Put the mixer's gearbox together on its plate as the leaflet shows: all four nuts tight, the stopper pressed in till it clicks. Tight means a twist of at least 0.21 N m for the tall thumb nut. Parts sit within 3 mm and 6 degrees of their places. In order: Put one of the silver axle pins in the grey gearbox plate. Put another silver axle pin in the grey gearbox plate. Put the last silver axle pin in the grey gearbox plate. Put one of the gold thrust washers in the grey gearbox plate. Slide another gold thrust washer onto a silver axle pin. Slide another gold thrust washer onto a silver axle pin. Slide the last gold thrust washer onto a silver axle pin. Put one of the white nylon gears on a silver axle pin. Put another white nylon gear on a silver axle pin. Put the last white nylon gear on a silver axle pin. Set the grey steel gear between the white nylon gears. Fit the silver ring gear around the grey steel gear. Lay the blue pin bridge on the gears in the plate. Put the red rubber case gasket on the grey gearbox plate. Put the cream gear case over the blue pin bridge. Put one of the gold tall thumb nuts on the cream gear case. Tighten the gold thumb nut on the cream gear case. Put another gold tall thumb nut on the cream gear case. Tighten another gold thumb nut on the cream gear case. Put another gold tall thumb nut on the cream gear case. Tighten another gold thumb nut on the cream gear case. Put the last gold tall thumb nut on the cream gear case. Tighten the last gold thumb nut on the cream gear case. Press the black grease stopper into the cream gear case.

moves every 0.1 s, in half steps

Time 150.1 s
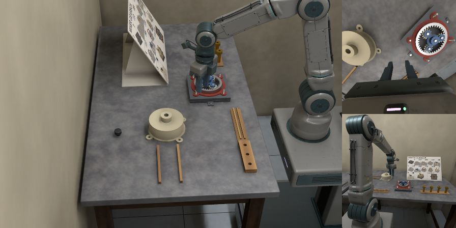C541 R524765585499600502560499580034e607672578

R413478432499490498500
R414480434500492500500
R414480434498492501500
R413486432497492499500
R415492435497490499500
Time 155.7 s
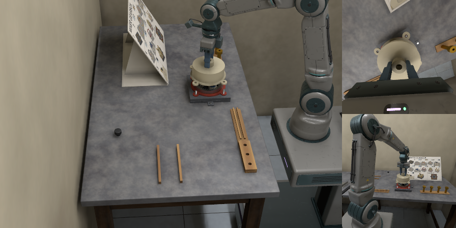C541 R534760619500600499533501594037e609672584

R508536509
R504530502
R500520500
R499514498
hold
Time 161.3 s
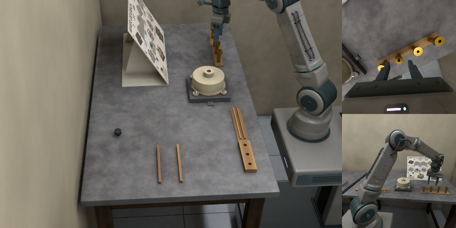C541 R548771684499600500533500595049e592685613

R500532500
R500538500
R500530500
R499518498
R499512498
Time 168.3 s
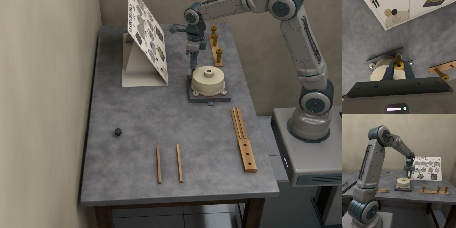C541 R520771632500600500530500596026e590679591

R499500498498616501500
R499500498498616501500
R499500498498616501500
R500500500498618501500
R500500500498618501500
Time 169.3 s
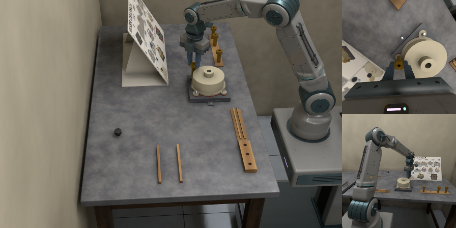C541 R520771632500600500572500431026e584681582

R500500500500616500500
R500500500500616500500
R500500500500610500500
R500500500500572500500
R500500500500530500500
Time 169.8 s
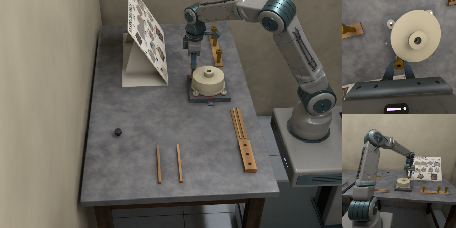C541 R520771632500600500490500401026e581682577

hold
hold
R500500500500490500511
R500502500500474500500
R500502500500438500500
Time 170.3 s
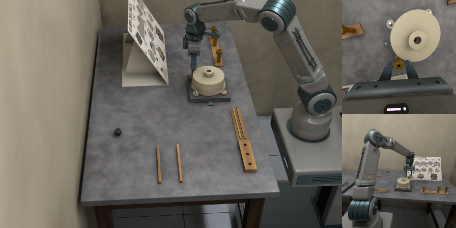C541 R520772632500600500495500400037e581682578

R500500500500404500500
R500498500500386500500
R500498500500382500500
R500500500500380500500
R500500500500380500500
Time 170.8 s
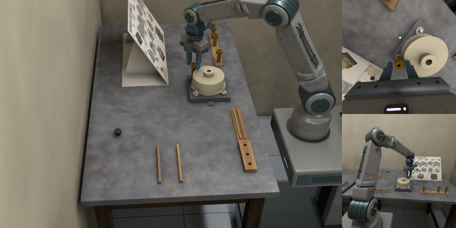C541 R520772632500600500578500437037e585681583

R500500500498382501500
R500500500500382500500
R500500500500380500500
R499500498500380500500
R500500500500382500500
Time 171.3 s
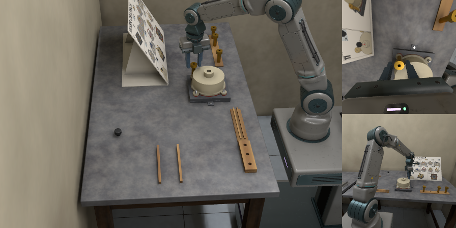C541 R519772632500600500594500535037e588680588

R500500500500382500500
R502500499500380500500
R500500500500380500500
R500500500500380500500
R500500500500382500500
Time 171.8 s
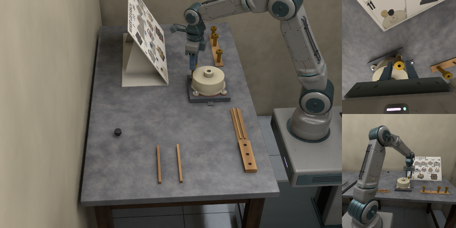C541 R519772632500600500517500599037e590679592

R500500500500382500500
R500500500500380500500
R500500500500380500500
R500500500501382502500
R500500500501382502500
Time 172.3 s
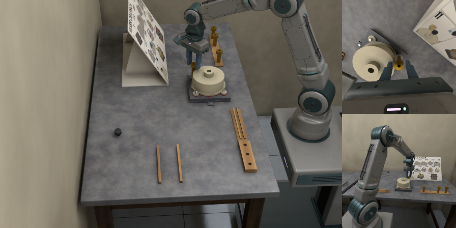C541 R520772632500600499431500572037e592679596

R500500500500380500500
R500500500500380500500
R500500500500380500500
R502500499500382500500
R500500500500390500500
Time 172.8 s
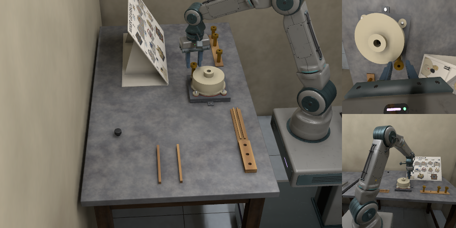C541 R520772632500600499406500467037e594679600

R501500502501428502500
R500498500501468502500
R500498500500494500500
hold
R500502500
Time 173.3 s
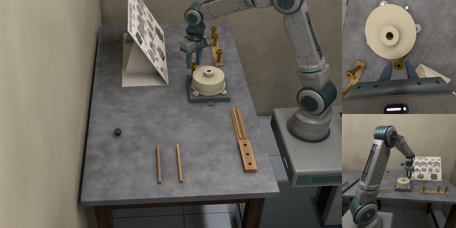C541 R520772632500600499421500438037e595679601

hold
R500500500500502500464
R500500500500510500500
R500500500500524500500
R499500498500560500500
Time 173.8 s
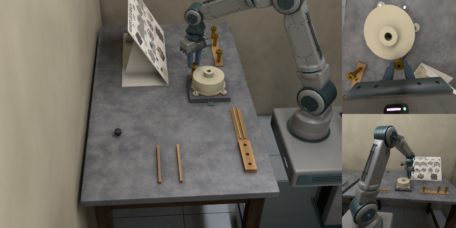C541 R520772632500600499419500442026e595679601

R500500500500596500500
R500500500500616500500
R500500500500618500500
R500500500500620500500
R500500500500620500500
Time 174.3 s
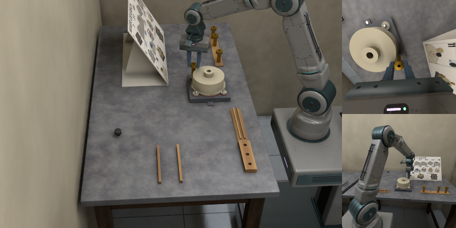C541 R520772632500600500406500534026e593679597

R500500500500620500500
R500500500498618501500
R500500500498618501500
R500500500500620500500
R500500500500620500500
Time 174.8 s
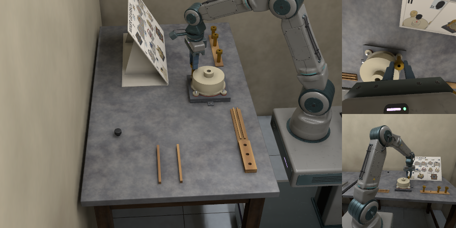C541 R520772632500600500471500596026e591679593

R500500500498620501500
R499500498498620501500
R499500498498620501500
R499500498498618501500
R499500498498618501500
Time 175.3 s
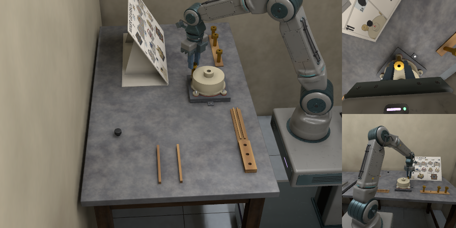C541 R520772632500600500569500573026e589679589

R499500498498620501500
R499500498498620501500
R499500498498620501500
R499500498498618501500
R499500498498618501500
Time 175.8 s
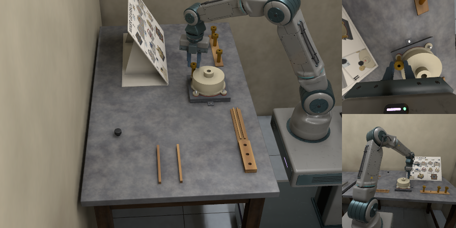C541 R520772632500600500597500478026e586680585

R499500498498620501500
R499500498500620500500
R499500498500614500500
R499500498500588500500
R499500498500560500500
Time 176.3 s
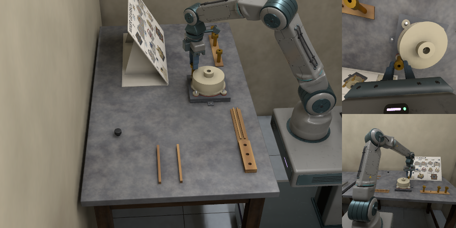C541 R520772632500600500527500404026e582682580

R499500498500544500500
R499500498500540500500
R499500498500538500500
R499500498500536500500
R499498498500524500500
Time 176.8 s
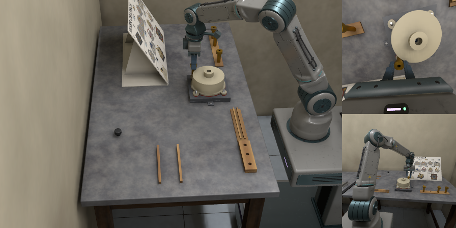C541 R520772632500600500495500400026e581682578

hold
hold
R499500498500488500511
R499500498500474500500
R500500500500438500500
